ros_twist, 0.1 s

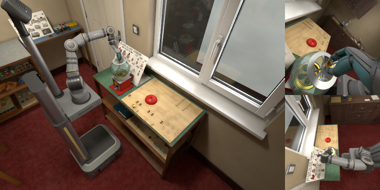R 460 0 1134, 0 -1 -100, -29 -96 0, 17, tips 11 24 104, 20 54 105, 6 54 105. Base. Camera -182 -959 1920, 47 49 -74, 73 -69 0

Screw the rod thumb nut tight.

twist: {linear: {x: 0.000, y: 0.000, z: 0.000}, angular: {x: 0.00, y: 0.00, z: 0.00}}
gripper: {position: 0.002}
thumb: {thumb_x: -0.003, thumb_y: -0.020, thumb_z: 0.010}
index: {index_x: 0.002, index_y: 0.021, index_z: 0.004}
middle: {middle_x: 0.000, middle_y: 0.000, middle_z: 0.000}
cmd_vel: {linear: {x: 0.000, y: 0.000}, angular: {z: 0.00}}
